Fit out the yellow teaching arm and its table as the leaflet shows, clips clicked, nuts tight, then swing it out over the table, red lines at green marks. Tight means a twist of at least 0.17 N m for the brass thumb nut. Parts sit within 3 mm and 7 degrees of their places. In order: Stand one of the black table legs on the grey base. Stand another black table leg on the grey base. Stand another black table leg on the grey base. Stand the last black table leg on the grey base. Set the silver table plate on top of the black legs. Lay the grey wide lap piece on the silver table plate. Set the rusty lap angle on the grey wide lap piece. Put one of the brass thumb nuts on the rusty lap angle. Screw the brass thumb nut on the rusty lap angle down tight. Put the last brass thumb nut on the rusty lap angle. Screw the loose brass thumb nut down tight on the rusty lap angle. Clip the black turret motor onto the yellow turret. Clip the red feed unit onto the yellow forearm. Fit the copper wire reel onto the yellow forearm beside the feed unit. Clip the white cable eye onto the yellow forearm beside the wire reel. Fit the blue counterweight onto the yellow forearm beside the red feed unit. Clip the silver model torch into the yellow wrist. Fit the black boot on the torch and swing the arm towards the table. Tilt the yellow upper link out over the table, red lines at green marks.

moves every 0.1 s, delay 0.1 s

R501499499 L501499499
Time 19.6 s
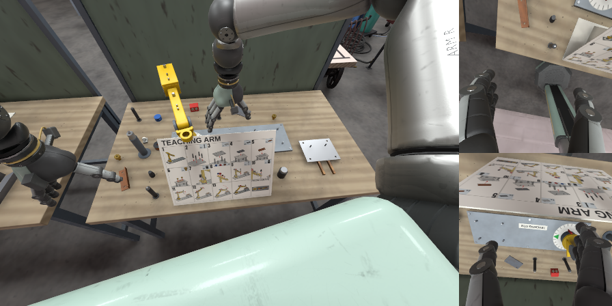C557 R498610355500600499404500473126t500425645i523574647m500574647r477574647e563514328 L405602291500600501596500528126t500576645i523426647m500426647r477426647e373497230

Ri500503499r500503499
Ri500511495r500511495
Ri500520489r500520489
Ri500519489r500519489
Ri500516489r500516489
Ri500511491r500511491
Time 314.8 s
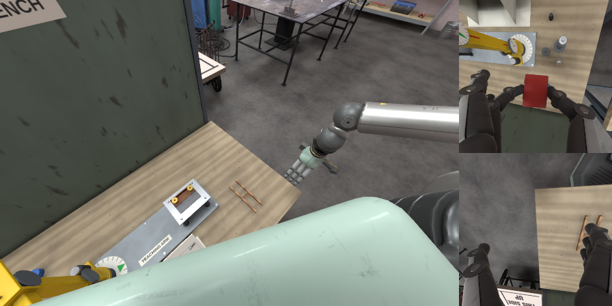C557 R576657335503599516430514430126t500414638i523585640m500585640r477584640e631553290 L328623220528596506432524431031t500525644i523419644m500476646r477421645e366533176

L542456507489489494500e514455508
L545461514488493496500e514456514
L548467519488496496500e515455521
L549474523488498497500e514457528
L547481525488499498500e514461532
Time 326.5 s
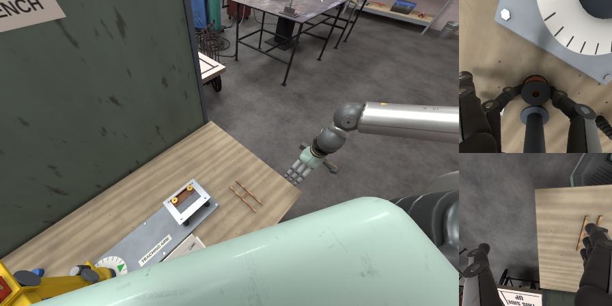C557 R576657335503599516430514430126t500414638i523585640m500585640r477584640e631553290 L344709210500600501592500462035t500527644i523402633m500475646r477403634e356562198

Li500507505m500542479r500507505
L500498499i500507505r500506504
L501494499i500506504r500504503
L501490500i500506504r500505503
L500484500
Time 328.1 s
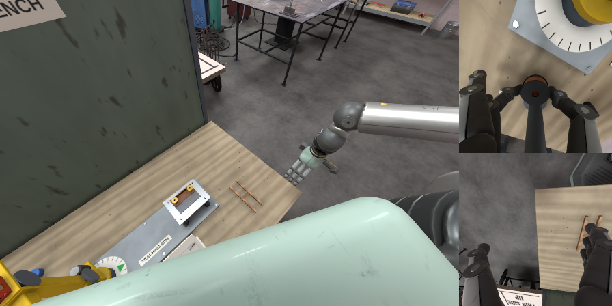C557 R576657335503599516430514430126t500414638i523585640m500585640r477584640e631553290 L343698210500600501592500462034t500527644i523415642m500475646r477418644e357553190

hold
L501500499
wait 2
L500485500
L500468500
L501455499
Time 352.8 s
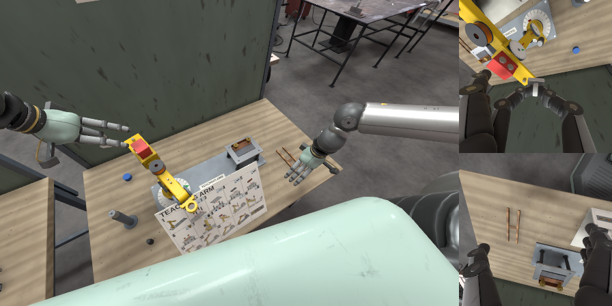C557 R576657335503599516430514430126t500414638i523585640m500585640r477584640e631553289 L406596323517591537402517505000t500509643i523421645m500494645r477414642e357531233

L553490479497530510500e516474530
L554497477494528510500e522471537
L554505476493525509500e527474542
L552514476491521508500e531479547
L543521478490516506500e530488545
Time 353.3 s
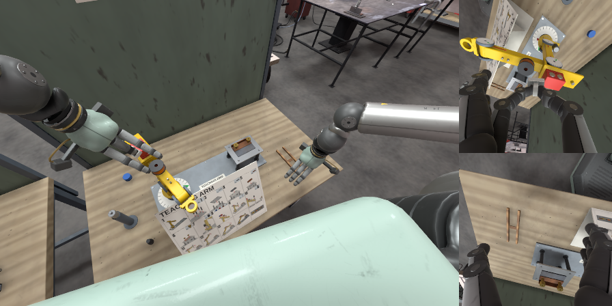C557 R576657335503599516430514430126t500414638i523585640m500585640r477584640e630553289 L434593312515597521417501555000t500509643i523421645m500494645r477414642e366518250

L531524482491513504500
L520523487494509502500
L510519492498504501500
L504512494
hold
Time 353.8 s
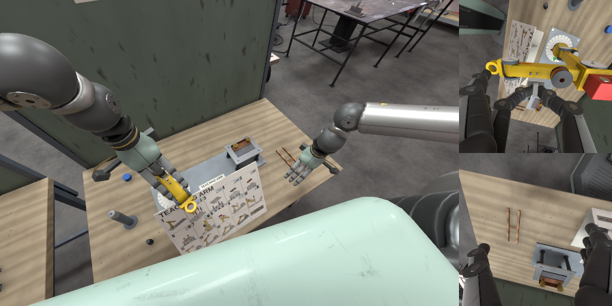C557 R576657334503599516430514430126t500414638i523585640m500585640r477584640e630553289 L450605303509599506430502571000t500509643i523421645m500494645r477414642e378516267

L499500498
hold
hold
hold
hold
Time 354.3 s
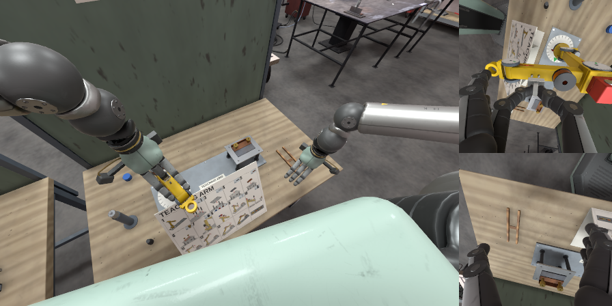C557 R576657334503599516430514430126t500414638i523585640m500585640r477584640e630553289 L450606303510599506430502571000t500509643i523421645m500494645r477414642e378517268

L498500498
Li500501500m500537472
L499500498
hold
hold
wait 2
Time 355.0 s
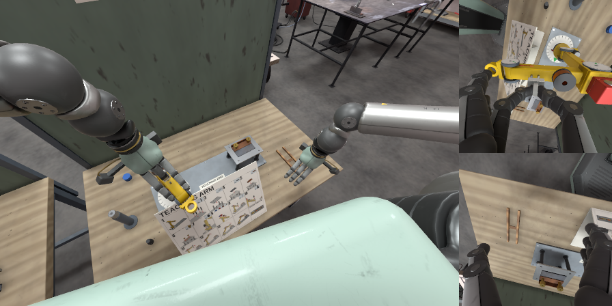C557 R576657334503599516430514430126t500414638i523585640m500585640r477584640e630553289 L450606303510599506430502571000t500509643i523422645m500494645r477414642e378517268

hold
L500504497500500499500
L501508496500499499500
L501509496
L500509498
L499507499
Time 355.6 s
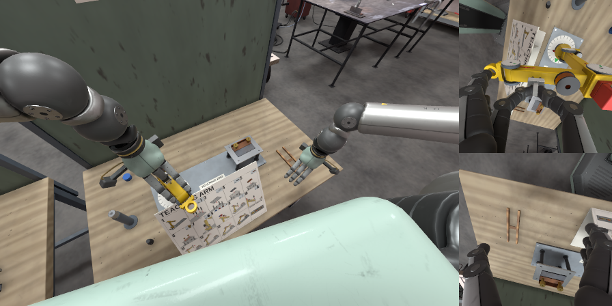C557 R576657334503599516430514430126t500414638i523585640m500585640r477584640e630553289 L451609302510599506429503571000t500509643i523422645m500494645r477414642e378519269

L500505499
L500503499
L500503500
L500503499
L499503498
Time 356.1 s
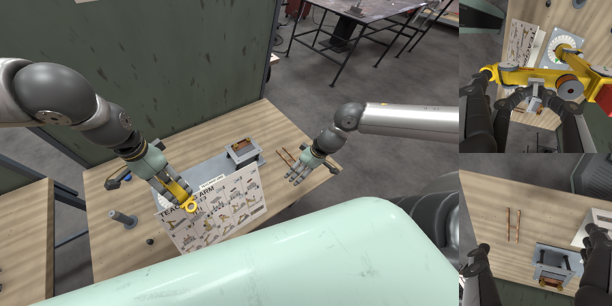C557 R576657334503599516430514430126t500414638i523585640m500585640r477584640e630553289 L451612303510599506429503571000t500509643i523422645m500494645r477414642e378520271

hold
hold
hold
L499502498
L499505498
L499507498
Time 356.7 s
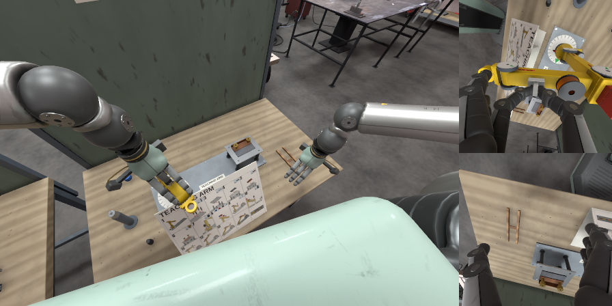C557 R576657334503599516430514430126t500414638i523585640m500585640r477584640e630553289 L451614303510599506429503571000t500509644i523422645m500494645r477414642e378521271

L499507498
hold
L499506498
hold
hold
L499503498e502499501
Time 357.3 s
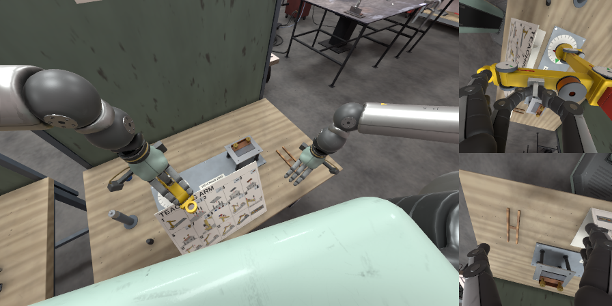C557 R576657335503599516430514430126t500414638i523585640m500585640r477584640e630553290 L451615303510599507429503571000t500509643i523422645m500494645r477414642e378522272

L499500498
L499498498
L499496498
L499494498
L499494498
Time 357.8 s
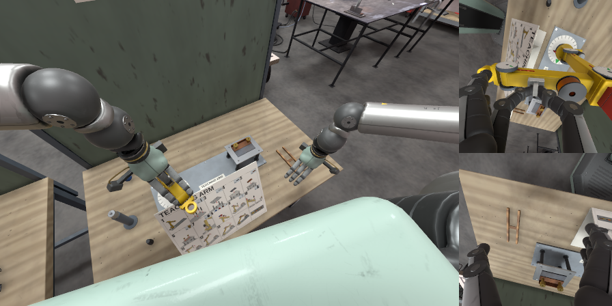C557 R576657334503599516430513430126t500414638i523585640m500585640r477584640e630553289 L451614302510599506429503571000t500509643i523422645m500494645r477414642e378521271

Lt500475485m500536473
L499496498501500500500
hold
hold
L499498498t500487494m500520489
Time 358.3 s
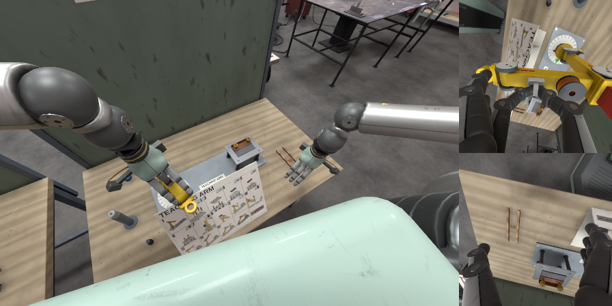C557 R576657334503599516430514430126t500414638i523585640m500585640r477584640e631553289 L451614302511599506429503571000t500509644i523422645m500494645r477414642e378521270

L499499498t500499500m500501500
L500500498t500501500m500499500
L500499498
L499495499t500501499m500500499
L499490499m500500499
L499481498t500504499i500498499m500497499r500499499
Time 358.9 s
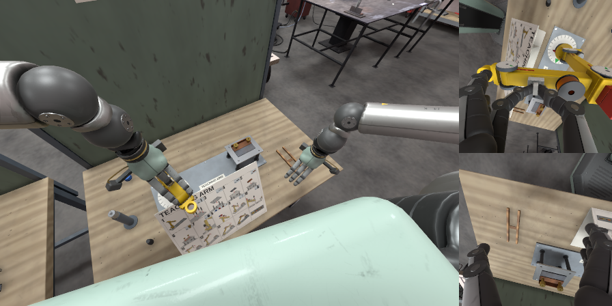C557 R576657334503599516430514430126t500414638i523585640m500585640r477584640e630553289 L451613303510599506429503571005t500512644i523422645m500490647r477414642e378521270

L499476498t500509500i500488494m500492499r500492494
L499476498i500486492r500491493
L499481499t500505501i500486492m500494501r500489492
L499488499i500487491r500490493
Li500490492
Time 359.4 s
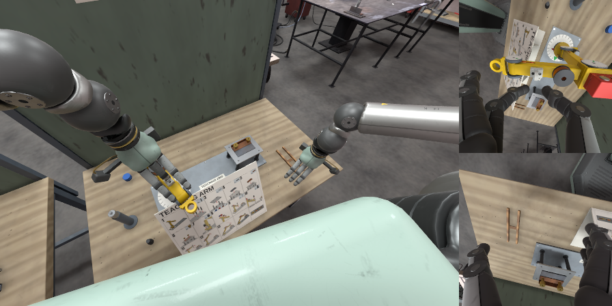C557 R576657334503599516430514430126t500414638i523585640m500585640r477584640e630553289 L451602303510599507429503571020t500520644i523406636m500482646r477403634e378515267

Li500493494r500497497
Lr500498498
Lr500497497
Lr500497497
Lr500496496
L500500498r500497498
hold
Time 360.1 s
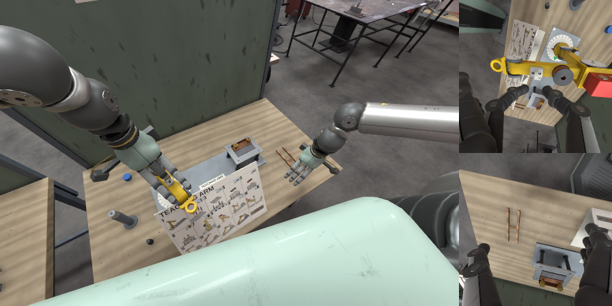C557 R576657334503599516430514430126t500414638i523585640m500585640r477584640e630553289 L451601303510599506429503571021t500520645i523398629m500481647r477401632e378515266

Lr500497497
hold
Lr500499499
L492498499t500504500m500496500e496499494
L481497499500499499500t500507500m500493500e487502484
